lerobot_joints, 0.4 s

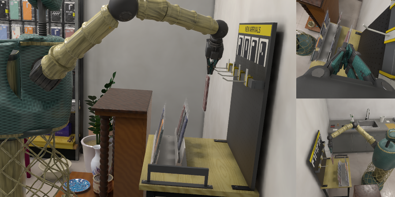R joints 141 36 27 77 -17 -65 115, 866 -316 506, 14 48 -87, 94 -34 -3, 1. Torso joints 740. Base. Camera 96 -1779 717, 28 93 -23, 96 -28 5
{"j1.pos": 141.5, "j2.pos": 35.9, "j3.pos": 27.1, "j4.pos": 77.5, "j5.pos": -16.8, "j6.pos": -65.0, "j7.pos": 115.3, "grip.pos": 1, "t1.pos": 740.1, "forward.pos": 0.0, "left.pos": 0.0, "turn_left.pos": 0.0}

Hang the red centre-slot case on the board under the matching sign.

{"j1.pos": 138.8, "j2.pos": 31.4, "j3.pos": 28.6, "j4.pos": 74.1, "j5.pos": -14.8, "j6.pos": -63.0, "j7.pos": 116.0, "grip.pos": 0, "t1.pos": 740.1, "forward.pos": 0.0, "left.pos": 0.0, "turn_left.pos": 0.0}
